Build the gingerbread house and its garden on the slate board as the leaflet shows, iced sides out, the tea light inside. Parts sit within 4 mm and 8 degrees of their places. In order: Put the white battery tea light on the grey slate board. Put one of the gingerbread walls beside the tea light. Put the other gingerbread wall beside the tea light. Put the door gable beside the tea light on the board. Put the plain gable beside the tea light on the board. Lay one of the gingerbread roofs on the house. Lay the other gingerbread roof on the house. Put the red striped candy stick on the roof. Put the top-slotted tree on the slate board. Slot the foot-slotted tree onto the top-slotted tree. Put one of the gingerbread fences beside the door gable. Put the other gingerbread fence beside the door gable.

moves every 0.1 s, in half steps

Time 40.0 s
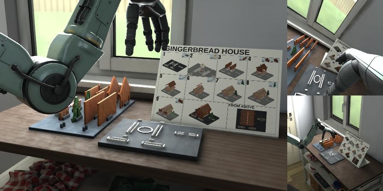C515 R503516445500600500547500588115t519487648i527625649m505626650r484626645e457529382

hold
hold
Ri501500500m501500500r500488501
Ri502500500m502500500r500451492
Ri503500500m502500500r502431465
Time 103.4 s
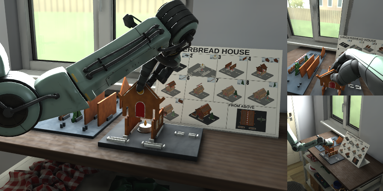C515 R504542442457585530541488591001t520545649i531564650m508566649r486551568e446534369

R500522500
R500526500
R500532500
R500534500
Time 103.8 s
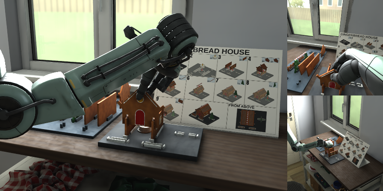C515 R504548442457585530541488591001t520545649i531564650m508566649r486551568e445535369

R500534500
R500534500
R500528500
R500522500
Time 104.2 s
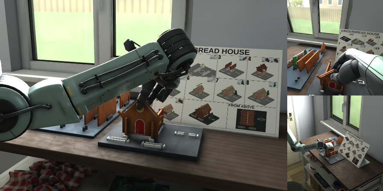C515 R504555442457585530541488591001t520545649i531564650m508566649r486551568e443536368

R500514500
R500506500
R500502500
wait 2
Rt502512496i498495498m500495498
Rt501504499i499498500m500498500
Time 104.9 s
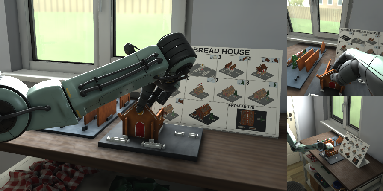C515 R504557442457585530541488591001t519545649i531565650m508566649r486551568e442536368

R498500499t500499500i501500500m500501500
Ri501500500
Ri500501500
Rt501500500i499502500m500501500
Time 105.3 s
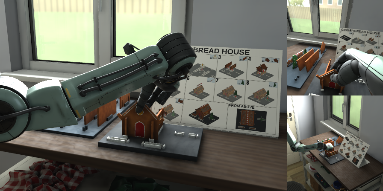C515 R504557442457585530541488591005t519543649i532566650m508568650r486551568e442536368

Rt500497500i500504500m500503500
Rt500494500i500507500m500507500r500499503
Rt500496500m500505500r500499506
Ri499504500r501499506
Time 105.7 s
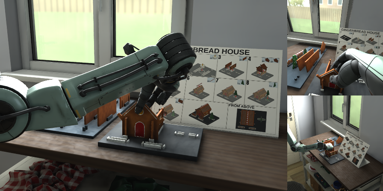C515 R504557442457585530541488591016t519538649i531573650m508574650r486550572e442536368

Rr501499506
Rr500499506
Rr500499505
hold
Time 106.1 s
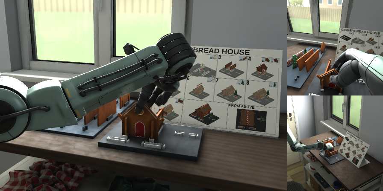C515 R504557442457585530541488591016t519538649i531574650m508574650r487549579e442536368

hold
R506494499
R510488498
R515478497
R520466498500498500500
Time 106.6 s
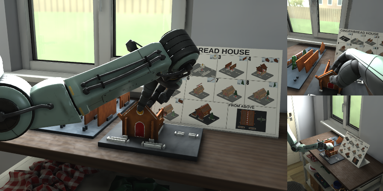C515 R506554441457585531541488591016t519538649i531574650m508574650r487549580e444535368

R517460504500494497500
R514460514498490493500
R503468531497484487500
R494476546498476480500
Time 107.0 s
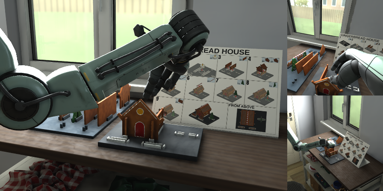C515 R509546445459588526533487594016t519538649i531574650m508574650r487549580e451531372

R486484553498472478500
R480490553498472480500
R479492555498472480500
R480492556499472479500
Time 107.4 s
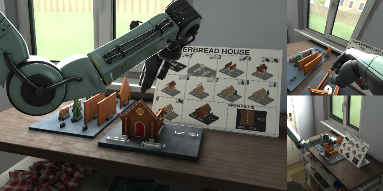C515 R505544456470594517509486599016t519538649i531574650m508574650r487549580e454528380

R480494556500472477500
R479496555499472479500
R479496555498472478500
R479496555499472479500
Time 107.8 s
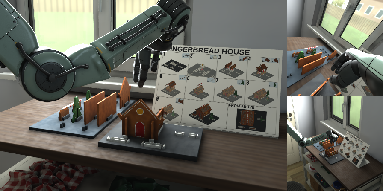C515 R502543467481598511488487598016t519538649i531574650m508574650r487549580e455524389

R480498553499472479500
R482500555499472479500
R480500556501470480500
R479500555501470480500
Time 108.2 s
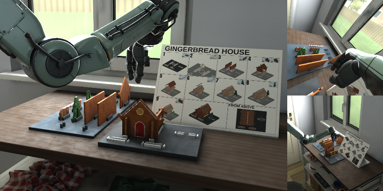C515 R498543481497600507461492592016t519538649i531574650m508574650r487549580e455519398

R480504553499472479500
R482504555499472479500
R480504556501470480500
R479506555501470480500
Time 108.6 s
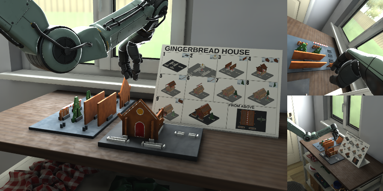C515 R494544493511599508440501580016t519538649i531574650m508574650r487549580e454513408

R480506553501470480500
R480506553501470480500
R482508555501470480500
R482508555501470480500
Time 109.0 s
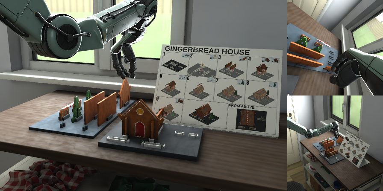C515 R490546505524596512424511564016t519538649i531574650m508574650r487549580e452507417

R479508555499470482500
R480508553501470483500
R481508549502472481500
R482506545501474483500
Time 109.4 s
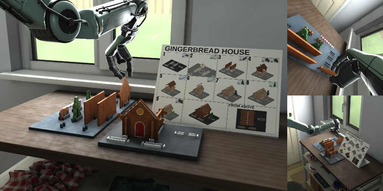C515 R486548518534592519414523545016t519538649i531574650m508574650r487549580e449499426

R488504534502480488500
R492502522501488493500
R495500509501494496500
R499498502
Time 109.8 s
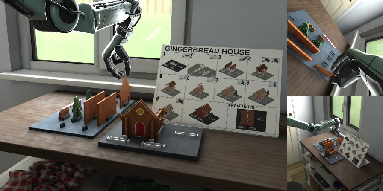C515 R484549523538590522411529536016t519538649i531574650m508574650r487549580e448494430

hold
hold
R500504503
R502510504
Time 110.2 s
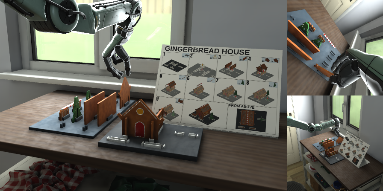C515 R484549523538590523411529536016t519538649i531574650m508574650r487549580e448494430

R501516506
R501522508500502500500
R502524510
R502524510
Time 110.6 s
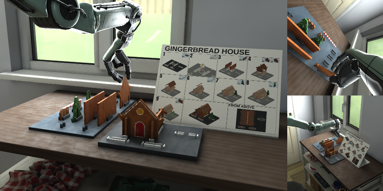C515 R485553525538590522411529536016t519538649i531574650m508574650r487549580e448491432

R502522507
R501516506
R500512503
R500508503
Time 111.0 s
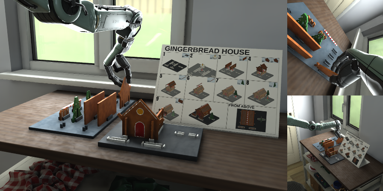C515 R485557526538590522411529536016t519538649i531574650m508574650r487549580e449488433

hold
hold
R500500500
hold
Rt500503500i500497500m500499500
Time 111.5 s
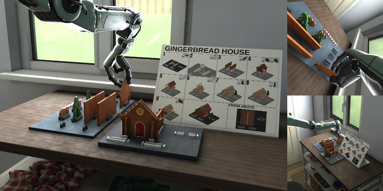C515 R485558527538590523411529536016t520538649i531574650m508574650r487549580e449488433

Rt500506500i500494500m500495500
Rt500506500i500494500
Rt500506500i500494500m500495500
Rt500506499i500493499m500495500
